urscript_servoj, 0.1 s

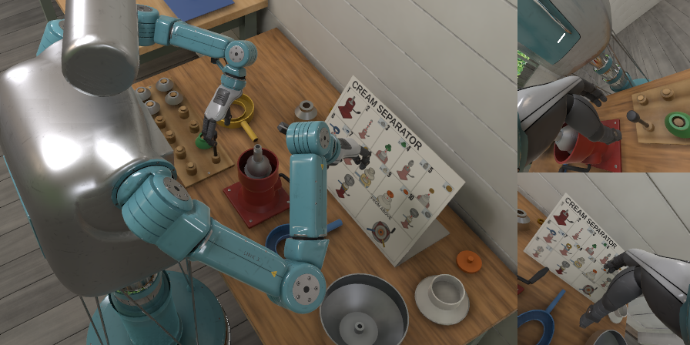R joints 45 36 -32 125 32 -103 45, 480 -207 290, 0 0 -100, 100 0 0, 96, tips 15 -12 123, 21 106 124, 4 106 125. L joints 61 37 -72 96 100 -92 -95, 354 146 162, 0 -2 -100, 87 49 -1, 64, tips 15 -7 125, 22 -86 125, 4 -86 125. Torso joints 342. Base. Camera -68 -804 1333, 30 53 -80, 86 -51 -1
servoj([0.7790, 0.6363, -0.5631, 2.1737, 0.5632, -1.7896, 0.7868]) # right
rq_move(0) # right
set_thumb([0.015, -0.012, 0.123]) # right
set_index([0.021, 0.106, 0.124]) # right
set_middle([0.004, 0.106, 0.125]) # right
servoj([1.0720, 0.6456, -1.2575, 1.6806, 1.7535, -1.6074, -1.6664]) # left
rq_move(85) # left
set_thumb([0.015, -0.007, 0.125]) # left
set_index([0.022, -0.086, 0.125]) # left
set_middle([0.004, -0.086, 0.125]) # left
set_torso([0.342])
set_base([0.000, 0.000, 0.0000])

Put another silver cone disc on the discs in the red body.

servoj([0.7818, 0.6356, -0.5634, 2.1745, 0.5635, -1.7931, 0.7870]) # right
servoj([1.0375, 0.7900, -1.2763, 1.7275, 1.7641, -1.5876, -1.7698]) # left
rq_move(84) # left
set_index([0.021, -0.086, 0.125]) # left
set_middle([0.004, -0.086, 0.126]) # left
